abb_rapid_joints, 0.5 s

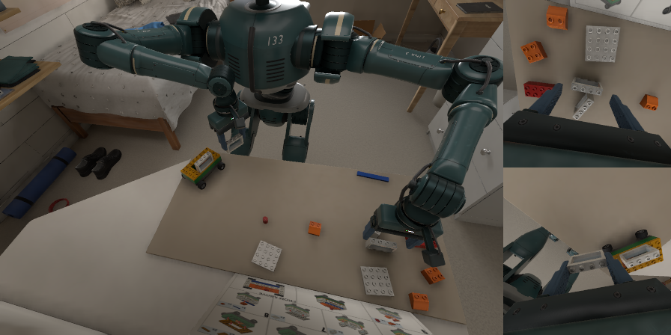R joints 110 20 -104 127 -79 73 44, 285 -31 129, 0 0 -100, 86 -51 0, 63. L joints 100 70 -110 90 -86 80 23, 458 438 76, 0 0 -100, 7 -100 0, 88. Torso joints 307. Base. Camera 744 225 653, -56 -25 -79, -32 95 -7
T_ROB_R: MoveAbsJ [110.4,19.9,-104.5,127.3,-79.0,72.9,44.2], vmax, fine, tool0;
T_ROB_R: g_MoveTo 62.9;
T_ROB_L: MoveAbsJ [99.9,70.4,-109.6,90.0,-86.5,79.6,22.6], vmax, fine, tool0;
T_ROB_L: g_MoveTo 87.9;
Set_torso [307.4];
Set_base [0.0,0.0,0.0];

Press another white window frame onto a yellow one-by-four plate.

T_ROB_R: MoveAbsJ [113.0,41.0,-105.2,127.9,-76.0,80.0,14.3], vmax, fine, tool0;
T_ROB_R: g_MoveTo 53.0;
T_ROB_L: MoveAbsJ [100.0,70.4,-109.6,90.0,-86.5,79.7,22.6], vmax, fine, tool0;
Set_torso [306.4];
Set_base [-0.2,0.1,0.0];
